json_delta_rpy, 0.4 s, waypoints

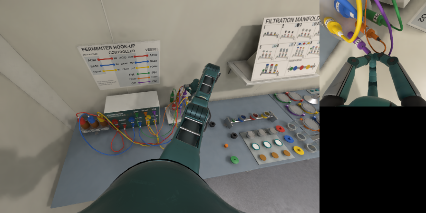R 701 -191 304, 65 35 -68, 62 27 73, 0, tips 0 -5 153, 6 4 153, -6 4 152. Base. Camera 104 -1 869, 61 -1 -79, -1 -100 0

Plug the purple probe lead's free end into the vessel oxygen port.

{"arm": {"position": {"x": 0.2, "y": -1.3, "z": -12.4}, "rotation": {"roll": 0.0, "pitch": 0.3, "yaw": -0.1}, "grip": 0.25, "thumb": {"thumb_x": 0.0, "thumb_y": 27.0, "thumb_z": -19.0}, "index": {"index_x": -31.9, "index_y": -18.0, "index_z": -28.9}, "middle": {"middle_x": 31.8, "middle_y": -17.9, "middle_z": -27.9}}}
